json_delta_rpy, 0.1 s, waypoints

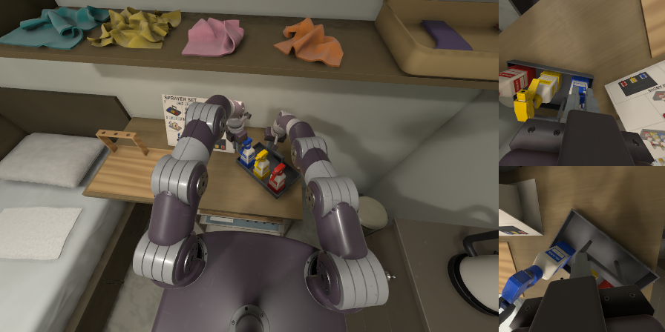R 654 -21 162, 19 24 -95, 12 -97 -22, 0. L 575 130 213, -2 1 -100, 64 77 -1, 13. Base. Camera 9 8 921, 55 6 -83, 11 -99 0

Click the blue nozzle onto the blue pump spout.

{"right": {"position": {"x": 0.2, "y": 0.1, "z": -11.3}, "rotation": {"roll": -0.4, "pitch": 0.3, "yaw": -0.1}}, "left": {"position": {"x": 5.3, "y": -3.5, "z": -0.8}, "grip": 0.00}, "base": {"forward": 0.2, "left": 0.0, "turn_left": 0.0}}
